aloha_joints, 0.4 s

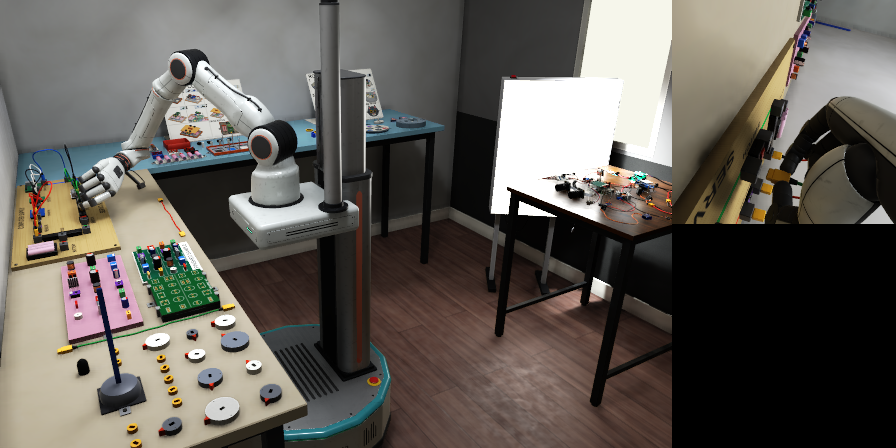R joints 54 48 93 -76 -98 -3, 618 -323 912, 91 6 -40, -4 100 7, 0, tips 25 51 154, 26 81 156, 9 64 89, -14 61 80, -31 59 72. Torso joints 529. Base. Camera 606 1499 1516, -41 -82 -39, -89 45 -2
[0.951, 0.844, 1.615, -1.321, -1.713, -0.051, 0.00, 0.025, 0.051, 0.154, 0.026, 0.081, 0.156, 0.009, 0.064, 0.089, -0.014, 0.061, 0.080, -0.031, 0.059, 0.072, 0.529, 0.000, 0.000, 0.000]

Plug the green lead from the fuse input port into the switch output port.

[0.946, 0.854, 1.587, -1.352, -1.717, -0.031, 0.00, 0.027, 0.068, 0.146, 0.029, 0.066, 0.147, 0.009, 0.064, 0.090, -0.014, 0.061, 0.079, -0.030, 0.059, 0.072, 0.529, 0.000, 0.000, 0.000]
